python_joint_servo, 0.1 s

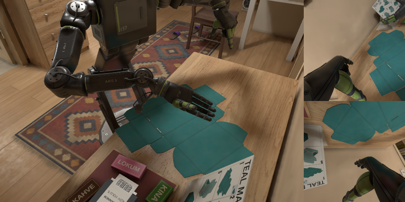R joints 62 38 -68 99 26 -33 -92, 670 -85 247, 98 13 16, 3 67 -74, 96, tips 15 -12 123, 21 106 124, 4 106 125, -13 107 122, -28 104 102. L joints 58 66 -34 135 66 -98 54, 420 265 280, 0 0 -100, -100 0 0, 72, tips 15 12 123, 16 -105 124, 6 -44 75, -10 -40 67, -21 -39 59. Torso joints 401. Base. Camera 1005 -491 752, -62 41 -67, 57 82 -3
right.servo_j([1.081, 0.664, -1.191, 1.727, 0.458, -0.581, -1.603])
right.gripper.move(0.096)
right.move_thumb(0.015, -0.012, 0.123)
right.move_index(0.021, 0.106, 0.124)
right.move_middle(0.004, 0.106, 0.125)
right.move_ring(-0.013, 0.107, 0.122)
right.move_little(-0.028, 0.104, 0.102)
left.servo_j([1.019, 1.151, -0.593, 2.348, 1.150, -1.706, 0.940])
left.gripper.move(0.072)
left.move_thumb(0.015, 0.012, 0.123)
left.move_index(0.016, -0.105, 0.124)
left.move_middle(0.006, -0.044, 0.075)
left.move_ring(-0.010, -0.040, 0.067)
left.move_little(-0.021, -0.039, 0.059)
torso.move(0.401)
base.move(0.000, 0.000, 0.000)

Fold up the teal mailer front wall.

right.servo_j([1.059, 0.656, -1.163, 1.737, 0.671, -0.766, -1.389])
left.move_index(0.016, -0.106, 0.124)
left.move_middle(0.007, -0.043, 0.076)
left.move_ring(-0.010, -0.040, 0.066)
left.move_little(-0.022, -0.038, 0.060)
